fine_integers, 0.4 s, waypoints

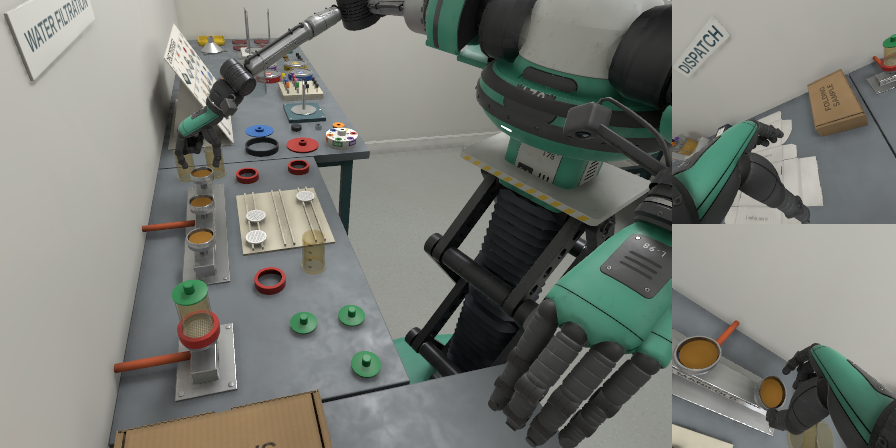R 464 -559 102, 1 -1 -100, 91 -42 2, 35, tips 15 12 124, 15 82 126, 6 43 74, -10 41 66, -21 39 60. L 440 270 287, 1 0 -100, -100 0 -1, 96, tips 15 12 123, 21 -106 124, 4 -106 125, -13 -107 122, -28 -104 102. Camera 714 330 585, -48 -64 -60, -82 57 3
46407,-55905,10211,26361,16766,54,3515,1507,1231,12421,1537,8186,12569,636,4307,7392,-976,4060,6585,-2134,3907,5979,43985,26952,28691,-22155,22163,-51,9600,1511,1202,12308,2106,-10574,12420,399,-10629,12527,-1252,-10684,12157,-2814,-10443,10218

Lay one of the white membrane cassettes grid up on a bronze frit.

40669,-51897,11211,26328,16691,117,3580,1520,1182,12422,1560,8226,12569,638,4312,7351,-979,4060,6589,-2067,3916,5902,43962,26954,28731,-22216,22215,-10,9600,1511,1202,12308,2106,-10574,12420,399,-10629,12527,-1252,-10684,12157,-2814,-10443,10218
